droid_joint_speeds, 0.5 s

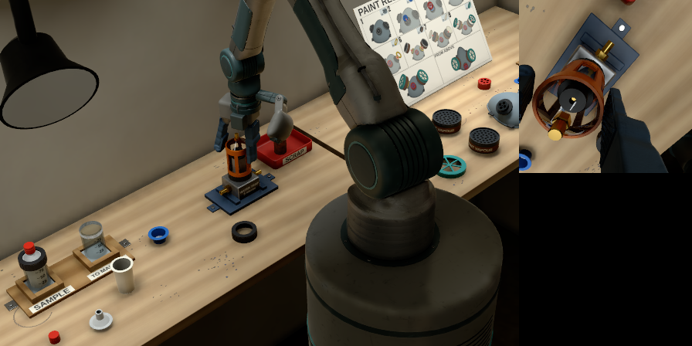R joints 11 48 106 0 26 -122, 556 -104 120, 0 0 -100, -93 -37 0, 68. Torso joints 376. Base. Camera -734 884 1279, 63 -49 -60, -65 -76 -6

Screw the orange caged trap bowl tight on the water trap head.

[0.03, 0.04, -0.12, 0.01, 0.07, -1.39, 0.49, 0.000, 0.000, 0.000, 0.000]
